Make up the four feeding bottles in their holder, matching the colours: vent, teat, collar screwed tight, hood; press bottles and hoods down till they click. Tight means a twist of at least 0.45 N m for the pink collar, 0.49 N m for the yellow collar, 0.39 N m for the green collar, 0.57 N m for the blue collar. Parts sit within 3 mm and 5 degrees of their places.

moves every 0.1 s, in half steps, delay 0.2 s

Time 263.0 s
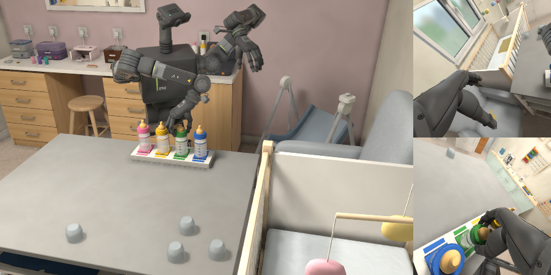C528 R471679595500600499404500472045t510517624i525576625m507577625r490543556l478542551e422610617 L543625641509598485453518586096t515512623i521394624m504394625r487393622l472396602e559589742

hold
hold
R498508500500490500500t509519497i498491499m499491498
R498506500500478500500t499500500i500499500m500499500
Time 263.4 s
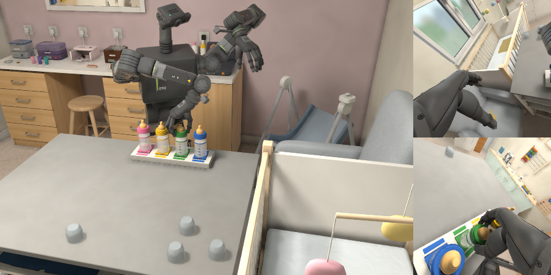C528 R471679595500600500404500473045t511516624i525576625m507577625r490543556l478542551e422610616 L543625641509598485453518586096t515512623i521394624m504394625r487393622l472396602e559589742

R498506500500482500500t499499500i500501500m500501500
R498504500t498499500i500502500m501502500
R498498500t499499500i500502500m501502500
R498484502t499499500i500503500m500503500
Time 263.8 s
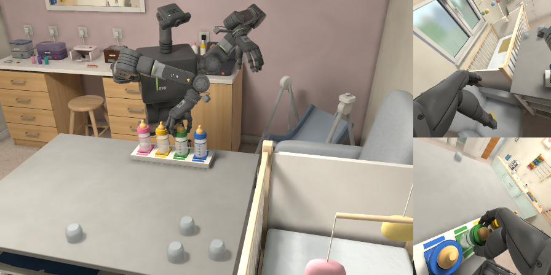C528 R471679595500600499407500462050t511513624i525578625m506579625r490543556l478542551e421609616 L543626641509598485453517586096t515512623i521394624m504394625r487393622l472396602e560589742

R494456502t502492500i500508500m500508500r500499502l501498502e494472512
R488430500t503488500i499512500m500513500r500498506l500499502e491446526
R470410491t504491500i499509500m500509500r500499505l500499504e473438527
R449410482m499503500r500499503l500499503e451448518
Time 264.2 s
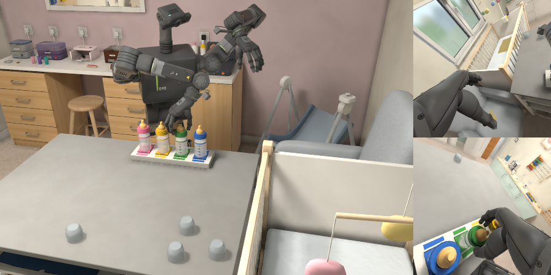C528 R470674594500600500407500462061t511509624i525584625m507585625r490542557l478541552e420607617 L543625641509598485453517586096t515512623i521394624m504394625r487393622l472396602e560589742

R419428469500502500500t502500500r500500502l501498504e426462505
R396456460500504500500r500500502l501498503e408476498
R378484453r500500502l501499504e404476504
R372500449500504500500r500500502l500500502e404480508
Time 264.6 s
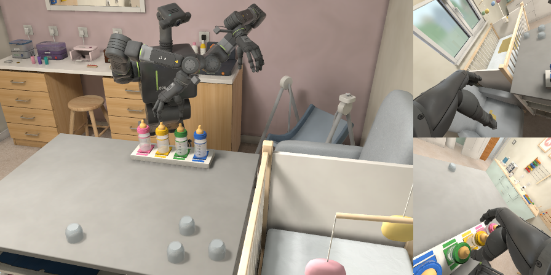C528 R459658590500600499407500463073t515502624i524590625m506591625r490541562l478539556e411596621 L543625641509598485453517586096t515512623i521394624m504394625r487393622l472396602e560589742

R372504451500504500500r500500502e404490508
R370510451500504500500l500500501e402510502
R370510451500504500500r500499501e402518504
R368510449r500499501e402528504
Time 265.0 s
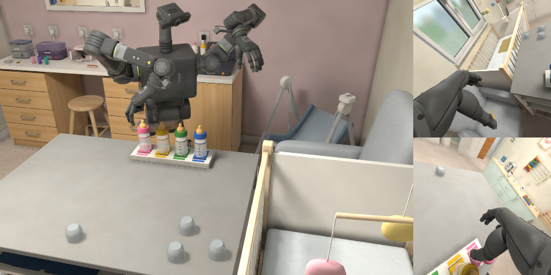C528 R433658580501600500406501466073t515503624i524590625m506591625r490541565l478539559e390593622 L543626641509598485453517586096t515512623i521394624m504394625r487393622l472396602e560589742

R370508449500504500500
R368510449500504502500
R370510451500504502500
R372508451498504502500
